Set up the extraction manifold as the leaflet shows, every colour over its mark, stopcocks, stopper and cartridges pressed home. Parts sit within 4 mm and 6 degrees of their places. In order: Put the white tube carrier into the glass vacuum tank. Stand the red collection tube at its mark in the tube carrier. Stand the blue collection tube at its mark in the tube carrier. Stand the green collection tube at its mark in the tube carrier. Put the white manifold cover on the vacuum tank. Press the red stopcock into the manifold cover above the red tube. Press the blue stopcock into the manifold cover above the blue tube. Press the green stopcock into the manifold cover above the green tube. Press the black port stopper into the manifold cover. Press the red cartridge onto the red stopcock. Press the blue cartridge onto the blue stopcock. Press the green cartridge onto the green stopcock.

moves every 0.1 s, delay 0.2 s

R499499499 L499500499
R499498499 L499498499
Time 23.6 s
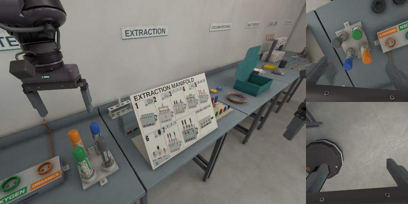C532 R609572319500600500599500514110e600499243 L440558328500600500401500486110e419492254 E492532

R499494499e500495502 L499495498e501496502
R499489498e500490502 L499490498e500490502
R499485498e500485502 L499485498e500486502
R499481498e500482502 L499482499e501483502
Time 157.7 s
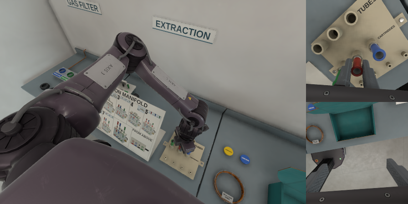C552 R640565220500600500580500441110e581492172 L533667310500600500524500403019e480556340 E536552

L497467502
L497460507
L493456519
L489456531
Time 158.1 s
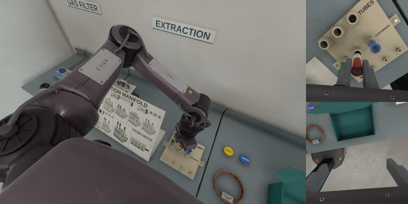C552 R640565220500600500580500441110e581492172 L533655311500600500524500403019e475548342 E536552

L485460541500499500500
L483465547e469478500
L482470550e472481498
L479475551500499500500
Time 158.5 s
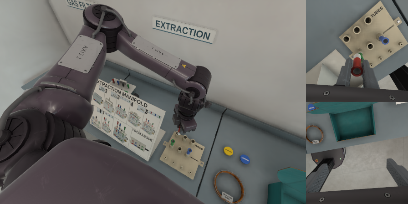C552 R640565220500600500580500441110e581492172 L529637326501600500525500403019e461537343 E536552

L473478549
L467481548500499501500
L461485545
L457487543501499500500
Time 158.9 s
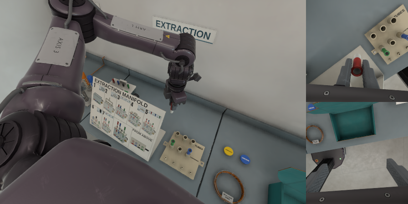C552 R641565220500600500580500441110e581492172 L519625348501600500526500403019e447533342 E536552

L454490540e471499493
L452491537500499500500e474498492
L451492536500498500500
L450494535
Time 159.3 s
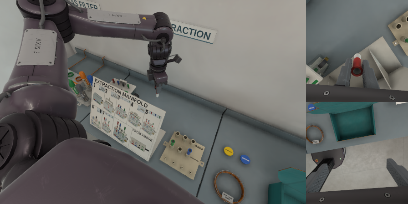C552 R641565220500600500580500441110e581492171 L500620367500600500527500404019e433533338 E536552

L449495533
L448496532501499501500
L447497530
L447497529e493499496
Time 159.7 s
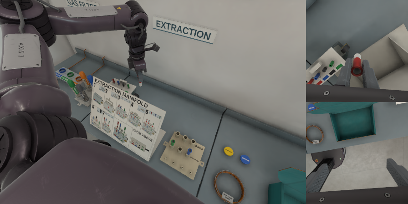C552 R641565220500600500580500441110e582492171 L478618383501600500529499404019e423535335 E536552

L447499529500499500500e498500499
L449500528e502503502
L453506525e506504504
L460511521501500501500e509505506
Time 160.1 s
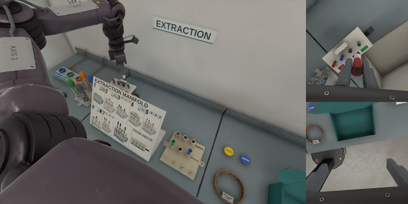C552 R641565220500600500580500441110e582492171 L455618397501600499531499405019e420536333 E536552

L474515513e509505506
L488516506
L497511501
L500506498
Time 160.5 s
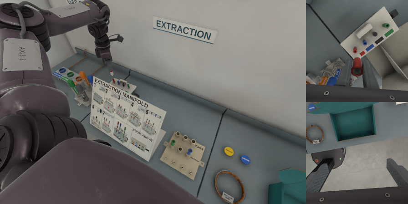C552 R641565220500600500580500441110e582492171 L440623405500600500531500405019e423538335 E536552

hold
hold
hold
hold
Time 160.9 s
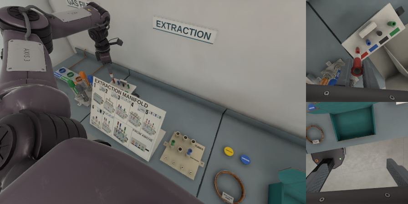C552 R641565220500600500580500441110e582492171 L439626406500600500531500405019e423539335 E536552

hold
hold
L501499497
hold
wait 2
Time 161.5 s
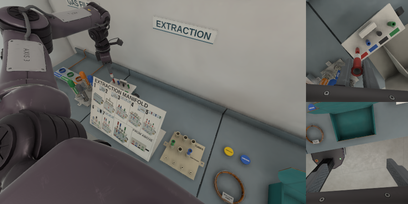C552 R641565220500600500580500441110e582492171 L440626406500600500531500405019e422539335 E536552

L500501499
L501504500
L501506500
L500506499500499500500
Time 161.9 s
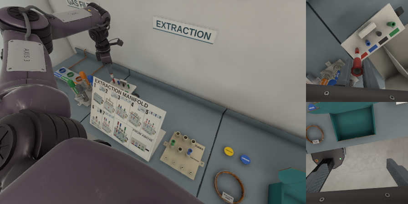C552 R641565220500600500580500441110e582492171 L440627406500600500531500405019e423540335 E536552

L499507498
L499508498
L498510497
L497514497e499511501
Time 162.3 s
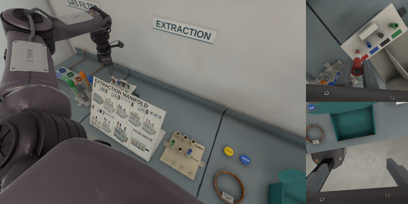C552 R641565220500600500580500441110e582492172 L440630406500600500532500405019e424541336 E536552

L496516498e502509502
L495517498e502508502
L496516497e503505502
Le501505501
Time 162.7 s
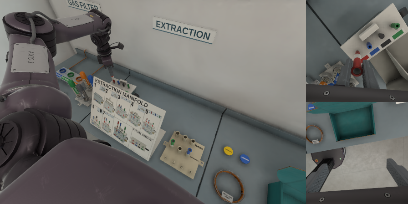C551 R641566221500600500580500441110e582492173 L439631408500600502532501405019e423543338 E536552

hold
hold
L497508498
L499501499498500500510
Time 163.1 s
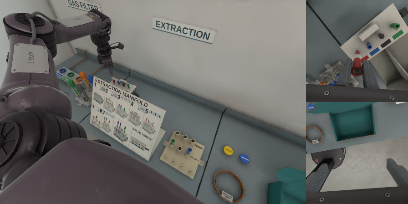C551 R641566221500600500580500441110e582492174 L440631408500600502532502405019e423543338 E536552

L500499499498500500508
hold
hold
hold
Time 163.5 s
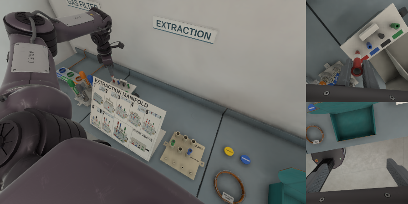C552 R641565220500600500580500441110e582492171 L440631406500600499532499405019e424542336 E536552

hold
hold
L500497499
L500493499
L500484498
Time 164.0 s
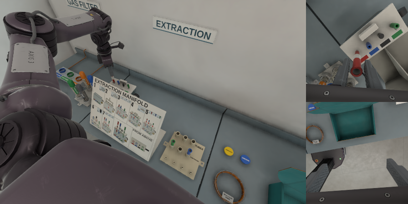C552 R641565220500600500580500441110e582492171 L440631406500600500532500405027e424542336 E536552

L501475497501500500505
L506471495501501500500
L514471491
L529478485499501500500
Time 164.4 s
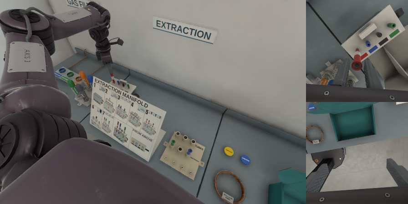C552 R641565220500600500580500441110e582492171 L440623406500600500532500405027e422539335 E536552

L542486479499502500500e503490499
L551491475500503500500e505489500
L554495472500503500500
L555498470500503500500
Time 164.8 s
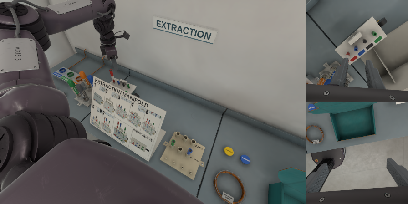C552 R641565220500600500580500441110e582492171 L455615399500600500529500404032e422535334 E536552

L554501469500503500500
L552503468500504500500
L550504466499504499500
L549505464499504499500e523493507
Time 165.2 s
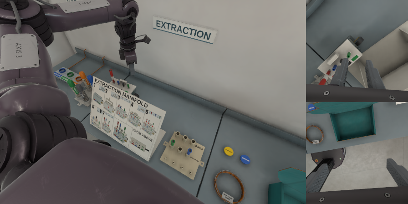C552 R641565220500600500580500441110e581492172 L479614386499600501524501403032e427534336 E536552

L548507462500504499500e527487506
L546509460500505500500e528490506
L543511458500505500500e528496506
L540513456500504499500
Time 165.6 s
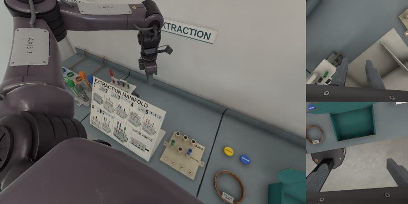C552 R641565220500600500580500441110e581492171 L501618370500600500518500402032e438530339 E536552

L537514455500504499500
L533516453500504500500
L531518451500504500500
L529520450499504499500e536506502
